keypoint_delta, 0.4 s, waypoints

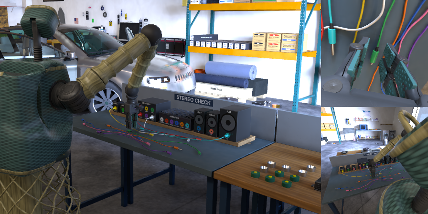R -177 664 2391, 0 100 0, -70 -1 -71, 30. Camera 711, 0 22 98, 100 -1 0

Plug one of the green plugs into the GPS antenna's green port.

R499502498503500500503501500
